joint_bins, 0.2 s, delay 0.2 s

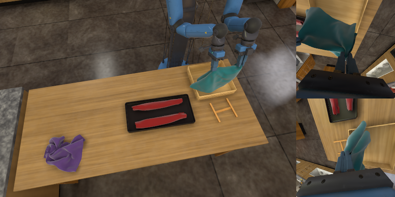R joints -31 11 113 -13 -102 -66, 507 -16 276, 42 0 -91, -90 -3 -42, 2. L joints -12 9 120 -5 -108 10, 518 139 296, 37 0 -93, 0 100 0, 11. Torso joints 837. Base. Camera 1038 -502 1121, -44 6 -90, 19 98 -2

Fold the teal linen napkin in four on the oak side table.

128 128 128 128 128 128 8 128 128 128 128 128 128 21 128 128 130 128
